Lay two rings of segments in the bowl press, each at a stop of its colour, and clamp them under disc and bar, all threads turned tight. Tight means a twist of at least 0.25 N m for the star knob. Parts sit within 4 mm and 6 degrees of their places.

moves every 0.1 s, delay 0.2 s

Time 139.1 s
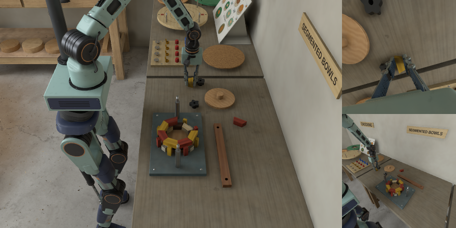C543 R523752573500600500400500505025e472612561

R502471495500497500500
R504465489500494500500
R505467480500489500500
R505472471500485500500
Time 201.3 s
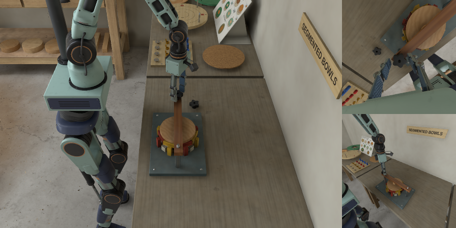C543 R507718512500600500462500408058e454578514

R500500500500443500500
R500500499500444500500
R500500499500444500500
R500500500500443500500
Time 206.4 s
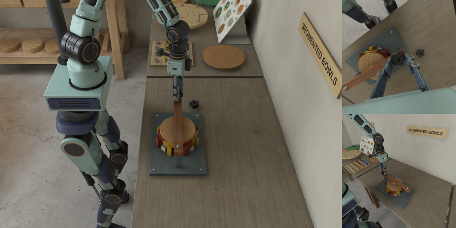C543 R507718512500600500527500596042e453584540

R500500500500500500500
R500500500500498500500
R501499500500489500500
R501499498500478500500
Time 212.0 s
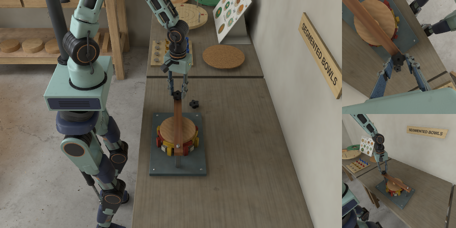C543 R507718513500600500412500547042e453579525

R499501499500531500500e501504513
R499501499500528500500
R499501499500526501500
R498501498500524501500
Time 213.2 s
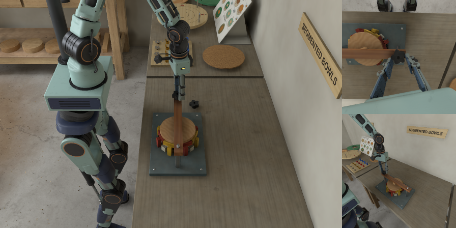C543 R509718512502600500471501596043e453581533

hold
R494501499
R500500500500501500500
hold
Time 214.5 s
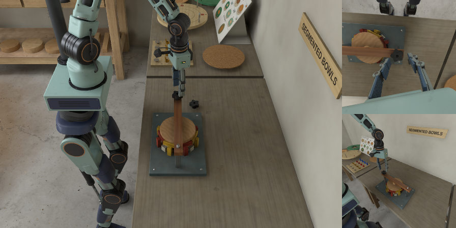C543 R509711514500600500464500593060e449579532

R525515528500451500500
R523521526500449500500
R521527522500448499500
R517532518501448499500
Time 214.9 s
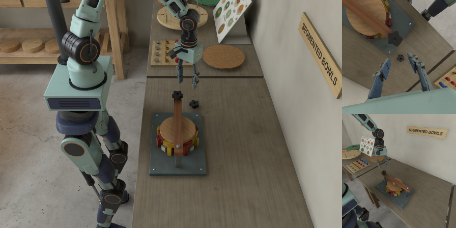C543 R519715526499600499415500552060e456583535

R513536514501448499500
R508537508501454499500
R504535504501461499500
R501530501500476499500
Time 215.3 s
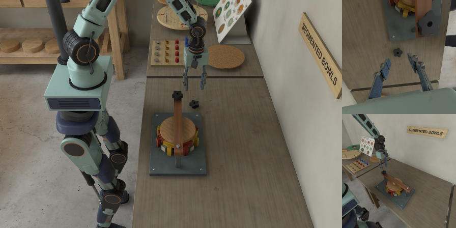C543 R526728534499600499403499477060e469591535

R500524500500490499500
R500514501
R500507500
R500503499500500500500
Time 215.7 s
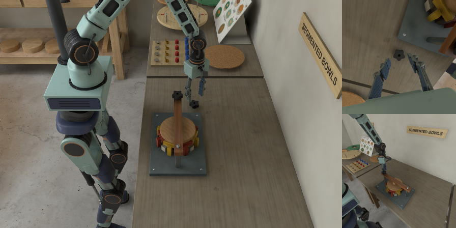C543 R527742535500600500419500441060e478598533

hold
R500500500
hold
hold
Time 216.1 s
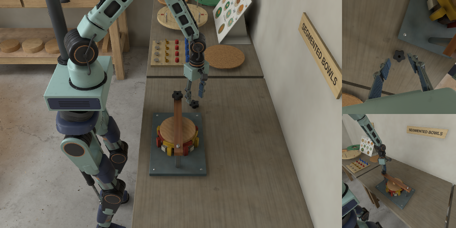C543 R527744535500600500419500441060e479599533

R501504500
R501509499
R501514499
R500517500500499500500
R500515500
R500512500
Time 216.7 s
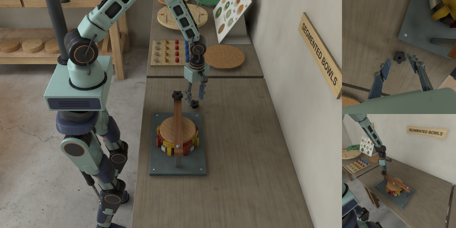C543 R527747535500600500419500441060e482602534

R500507500
R500504500
hold
hold
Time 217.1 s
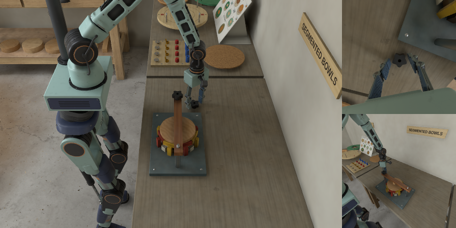C543 R527752535500600500420500440060e485605534

R500500500500500500472
hold
hold
hold
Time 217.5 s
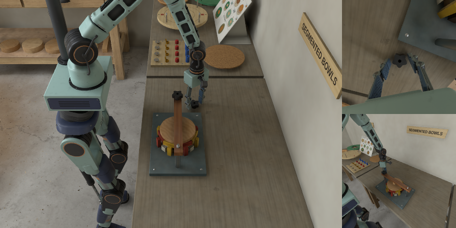C543 R527753535500600500420500440057e485605534

hold
hold
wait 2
R500492500
R500481500
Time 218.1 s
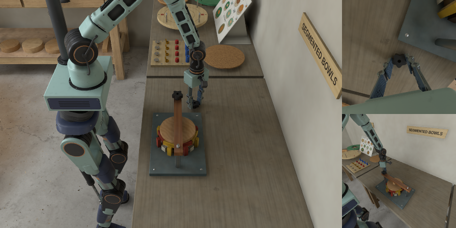C543 R527753535500600500420500440042e485605534

R500468498500497500500
R499458495500494500500
R497453488500488500500
R496454480500484501500
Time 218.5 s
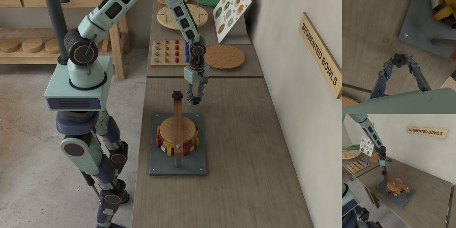C543 R527745535500600500421500439042e481600533

R495459470500482501500
R494464463499481500500
R492470458499481500500
R493475455499481501500
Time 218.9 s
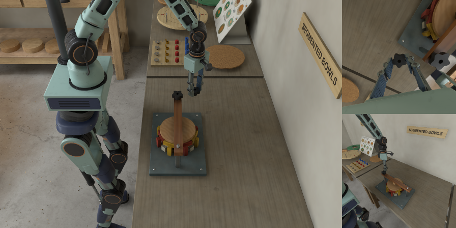C543 R526726527500600500436501423042e469588524

R493481453499482501500
R492483450499481500500
R491485450500481500500
R491488450499482501500
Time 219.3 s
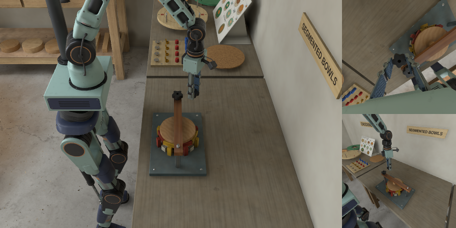C543 R523714507500600500460500408042e461581513

R492491449499482500500
R491492449499481500500
R491493449499481500500
R492495448499481500500
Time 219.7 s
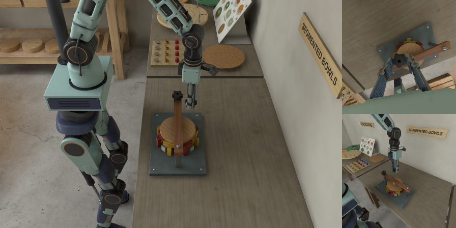C543 R519709485500600500487500401042e457579503

R491498449499482500500
R491500449499482500500
R492504455499487500500
R494509464499492500500
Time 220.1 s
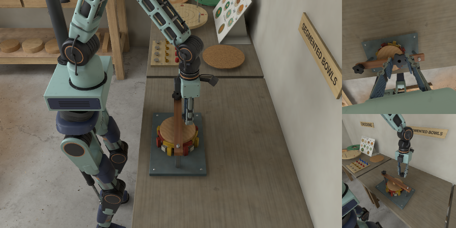C543 R516707463500600501515500401042e456580494

R497513479499496500500
R499515491
R500511498
R500506500
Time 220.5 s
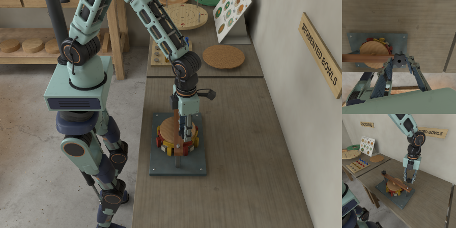C543 R514710448500600501529500404042e459583486

R500503501
hold
hold
hold
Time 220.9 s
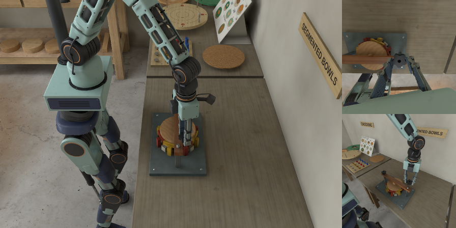C543 R514714447500600500529500404042e461584485

hold
R495500498
R490500497
R487501497
R487502497
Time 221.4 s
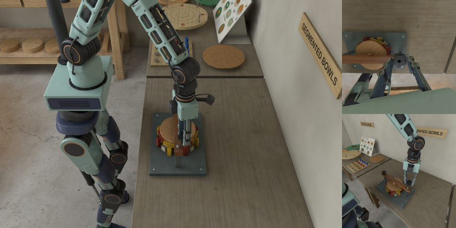C543 R512714447500600500529500404041e460584485

R491505498
R495507498500500501500
R498507499
R500504500
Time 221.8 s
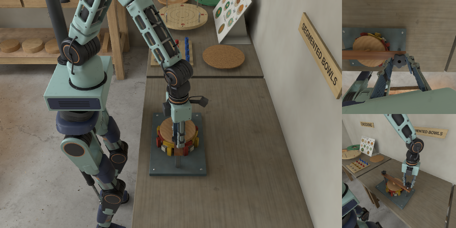C543 R508715446501600500529500404041e458583485

R500502501
hold
R500501500
hold
